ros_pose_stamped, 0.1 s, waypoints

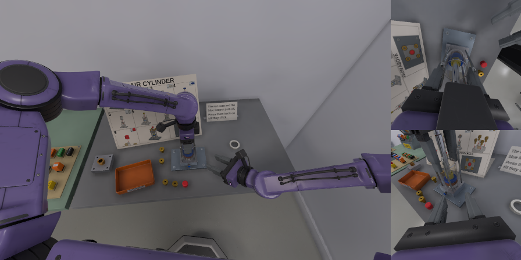R 431 -35 98, 51 74 -45, 83 -56 1, 44. L 489 77 129, 0 0 -100, -98 -19 0, 57. Base. Head 6 51. Camera 125 8 681, 62 6 -78, 10 -99 0
right_pose: {position: {x: 0.4309, y: -0.0353, z: 0.0976}, orientation: {x: -0.752, y: -0.400, z: -0.465, w: 0.241}}
right_gripper: {position: 0.0439}
left_pose: {position: {x: 0.4890, y: 0.0772, z: 0.1287}, orientation: {x: 0.772, y: -0.636, z: -0.001, w: 0.001}}
left_gripper: {position: 0.0570}
base: {forward: 0.0000, left: 0.0000, turn_left: 0.000}
head: {pan: 0.102, tilt: 0.899}

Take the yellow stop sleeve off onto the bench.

right_pose: {position: {x: 0.4309, y: -0.0357, z: 0.0974}, orientation: {x: -0.752, y: -0.405, z: -0.461, w: 0.241}}
left_pose: {position: {x: 0.4891, y: 0.0773, z: 0.1571}, orientation: {x: 0.774, y: -0.634, z: -0.001, w: 0.002}}
left_gripper: {position: 0.0470}
base: {forward: 0.0000, left: -0.0001, turn_left: 0.000}
head: {pan: 0.099, tilt: 0.894}
